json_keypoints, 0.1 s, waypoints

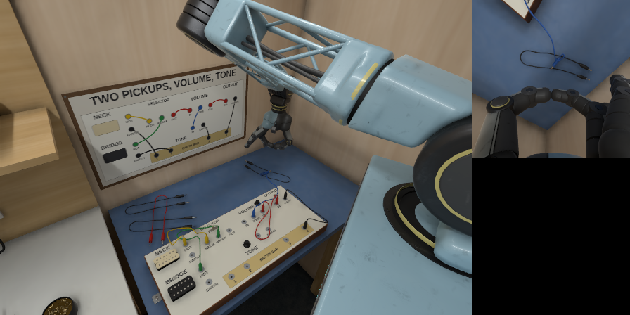R 533 -506 127, 0 0 -100, 97 23 1, 0, tips 0 -12 158, 30 112 167, 0 9 159, -30 112 167. Base. Camera 182 341 724, 44 -68 -59, -84 -55 2
{"arm": {"points": [532.5, -506.6, 247.1, 523.3, -508.5, 127.0, 542.8, -503.9, 127.1], "thumb": [0.0, -12.5, 157.7], "index": [30.3, 111.9, 167.0], "middle": [0.0, 9.5, 159.0], "ring": [-30.3, 111.6, 166.7]}, "base": [0.0, 0.0, 0.000]}

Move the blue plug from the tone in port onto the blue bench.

{"arm": {"points": [533.2, -504.2, 245.2, 517.1, -507.0, 125.2, 550.5, -500.8, 125.3], "thumb": [0.0, -21.4, 158.1], "index": [30.3, 123.2, 158.1], "middle": [0.0, 19.6, 160.2], "ring": [-30.3, 122.8, 159.2]}, "base": [0.2, 0.0, 0.001]}
